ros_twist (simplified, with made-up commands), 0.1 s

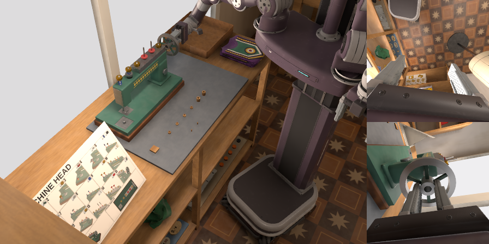R 277 -582 189, 94 35 -2, 2 1 100, 29. L 293 358 432, 0 0 -100, 0 100 0, 94. Base. Camera 1114 640 1230, -41 -55 -73, -80 60 -1

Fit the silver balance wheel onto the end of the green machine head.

right_twist: {linear: {x: 0.009, y: 0.021, z: -0.004}, angular: {x: 0.00, y: 0.00, z: 0.00}}
right_gripper: {position: 0.019}
left_twist: {linear: {x: 0.000, y: 0.000, z: 0.000}, angular: {x: 0.00, y: 0.00, z: 0.00}}
left_gripper: {position: 0.094}
cmd_vel: {linear: {x: 0.000, y: 0.000}, angular: {z: 0.00}}
